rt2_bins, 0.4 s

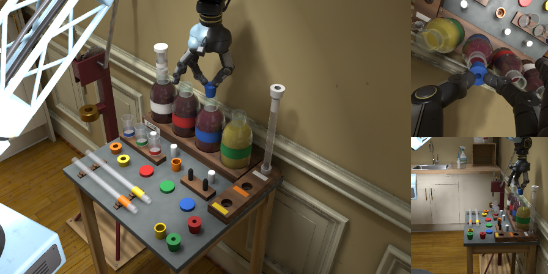R 838 -47 276, 1 0 -100, -17 98 0, 12, tips 0 -19 176, 30 94 177, 0 16 178, -30 95 176. Camera -108 -548 935, 68 37 -63, 49 -87 1

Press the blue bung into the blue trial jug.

0 127 125 121 128 128 128 255 128 128 128 128 128 128 128 128 128 128 128 128
